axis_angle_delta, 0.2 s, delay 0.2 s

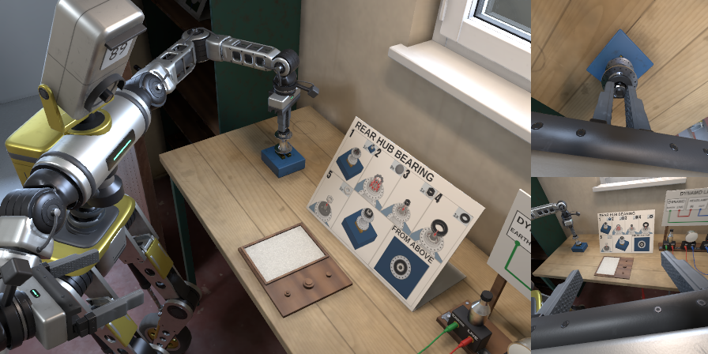R 321 -373 441, 47 84 -26, 88 -46 10, 110. L 356 468 151, 0 0 -100, -23 -97 0, 17. Base. Camera 664 -742 1019, -22 73 -65, 96 29 0

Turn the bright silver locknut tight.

left rotation: 0.00 0.00 -1.00 49.2; gripper: 1.3
base: 0.0 0.0 0.0
